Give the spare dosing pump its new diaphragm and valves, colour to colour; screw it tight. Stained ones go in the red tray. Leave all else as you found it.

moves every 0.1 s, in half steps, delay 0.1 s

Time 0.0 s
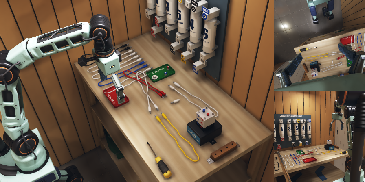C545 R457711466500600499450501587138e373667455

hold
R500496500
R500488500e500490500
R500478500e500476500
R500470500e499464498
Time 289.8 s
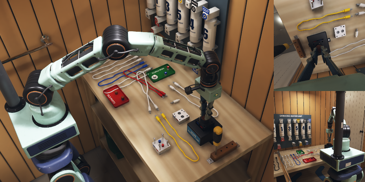C545 R546759477501600500449500586014e465655469

R422462545
R404500555
R396522561
R396528561
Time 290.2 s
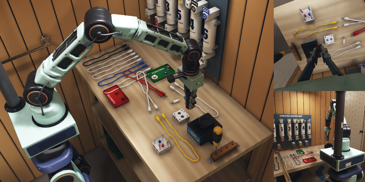C545 R527756488501600500449501586014e452640474

R395530559e457462517
R396530557
R396528557
R398528560
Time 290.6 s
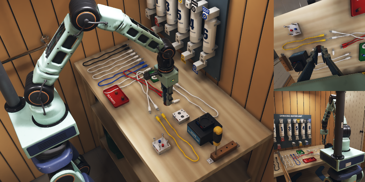C545 R504762500501600500449501586014e442632478

R396530561
R399530558
R397528559
R395528559
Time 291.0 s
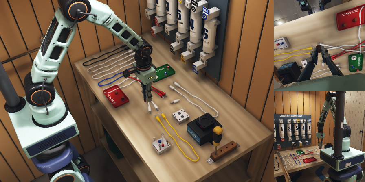C545 R480769514501600500449501586014e434628486

R399528558
R397530559
R397530559
R399528558
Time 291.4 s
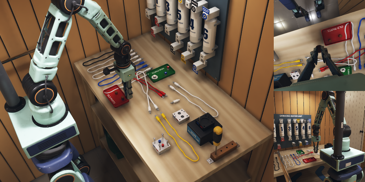C545 R458775526501600500449501586014e427627496

R414524549
R434518538
R465510520
R488504507
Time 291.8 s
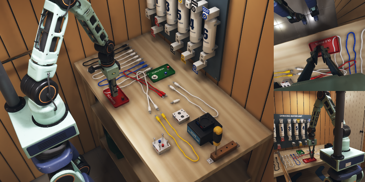C545 R443779534501600500449501586014e422629504

R500500500
hold
hold
hold
R501518502
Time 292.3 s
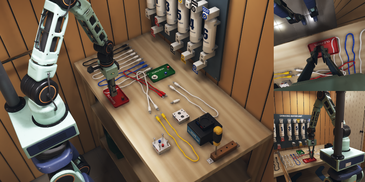C545 R443779534500600500449500586014e422629504

R501536502
R501542502
R501536502
R500526500
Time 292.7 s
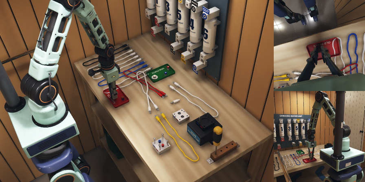C545 R443785534500600500449500586014e425633509

R499518498
R500510500
R500506500500498500510
R500506500500500500508
